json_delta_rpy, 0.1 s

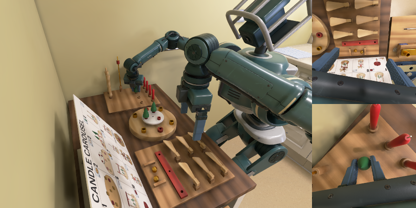R 532 -329 839, -12 -37 -92, -95 30 0, 29. L 400 280 1063, 0 1 -100, 0 100 1, 110. Base. Camera 563 660 1388, -13 -82 -55, -99 15 2

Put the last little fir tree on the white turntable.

{"right": {"position": {"x": -2.2, "y": -0.6, "z": 9.1}, "rotation": {"roll": -0.1, "pitch": 0.0, "yaw": 0.5}, "grip": 0.21}}
